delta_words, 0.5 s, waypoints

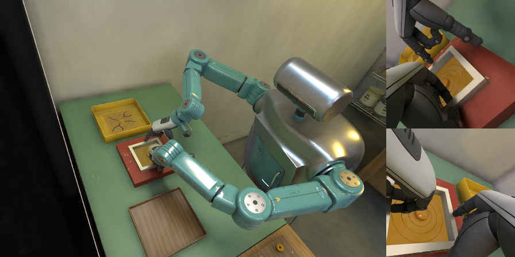R -19 726 672, 0 100 0, -99 0 12, 71, tips 16 -12 123, 16 105 124, 6 43 74. L -20 756 574, -1 100 0, 51 0 -86, 0, tips 18 -35 106, 18 -57 108, 6 -35 74. Base. Camera 782, 11 68 73, 99 -16 0

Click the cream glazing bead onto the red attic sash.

R left 1 down 13 tipaway 0 close 1t500500501i500500500m500500500 L down 7 tipaway 0t502485491i504516489m500500500 B500500500
